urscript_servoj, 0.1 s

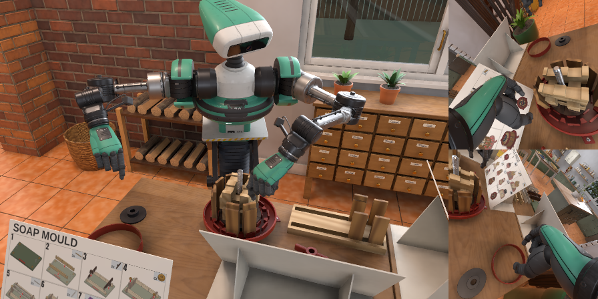R joints 97 83 -73 101 101 -69 -12, 506 -368 1052, 1 1 -100, 86 51 1, 28, tips 15 17 124, 15 77 125, 6 43 74, -10 40 66, -21 39 60. L joints 95 34 -78 79 104 -67 -24, 577 49 1005, -6 -3 -100, -38 92 -1, 26, tips 15 -18 124, 15 -76 125, 6 -43 69, -10 -40 60, -22 -40 56. Torso joints 231. Base. Camera 1321 -72 1598, -86 2 -51, 3 100 -2
servoj([1.6939, 1.4496, -1.2756, 1.7678, 1.7585, -1.2019, -0.2122]) # right
rq_move(181) # right
set_thumb([0.015, 0.017, 0.124]) # right
set_index([0.015, 0.077, 0.125]) # right
set_middle([0.006, 0.043, 0.074]) # right
set_ring([-0.010, 0.040, 0.066]) # right
set_little([-0.021, 0.039, 0.060]) # right
servoj([1.6620, 0.5962, -1.3533, 1.3764, 1.8124, -1.1702, -0.4252]) # left
rq_move(185) # left
set_thumb([0.015, -0.018, 0.124]) # left
set_index([0.015, -0.076, 0.125]) # left
set_middle([0.006, -0.043, 0.069]) # left
set_ring([-0.010, -0.040, 0.060]) # left
set_little([-0.022, -0.040, 0.056]) # left
set_torso([0.231])
set_base([0.000, 0.000, 0.0000])

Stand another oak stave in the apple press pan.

servoj([1.6901, 1.4496, -1.2786, 1.7669, 1.7578, -1.1974, -0.2141]) # right
rq_move(180) # right
set_ring([-0.010, 0.040, 0.065]) # right
servoj([1.7190, 0.7322, -1.4028, 1.5122, 1.7238, -1.1076, -0.1206]) # left
rq_move(183) # left
set_middle([0.006, -0.043, 0.073]) # left
set_ring([-0.010, -0.041, 0.064]) # left
set_little([-0.022, -0.040, 0.057]) # left
set_torso([0.233])
set_base([0.000, 0.000, 0.0001])
